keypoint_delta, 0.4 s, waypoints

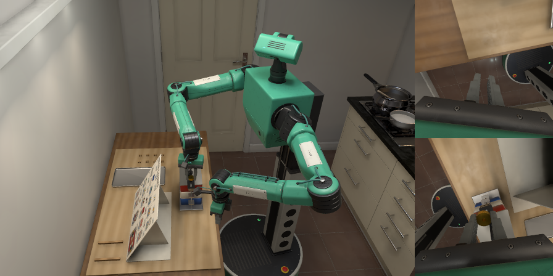R -53 1060 1194, 0 100 1, -100 0 8, 25. L 69 1067 946, 0 100 0, 31 0 95, 14. Base. Camera 1308, 1 57 82, 100 -2 0

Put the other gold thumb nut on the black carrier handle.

R499526502475499500524499496 L499499502 B500500500
